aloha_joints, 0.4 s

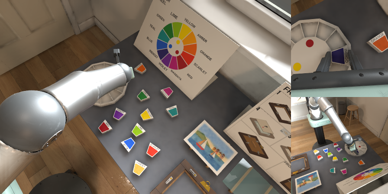R joints 1 58 19 84 22 24 103, 671 219 33, 21 45 -87, 91 -41 1, 42. Torso joints 461. Camera 457 -178 771, 29 30 -91, 76 -65 3
[0.016, 1.015, 0.333, 1.466, 0.377, 0.424, 1.791, 0.39, 0.461]

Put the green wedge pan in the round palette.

[0.017, 1.012, 0.333, 1.465, 0.376, 0.429, 1.789, 0.53, 0.461]
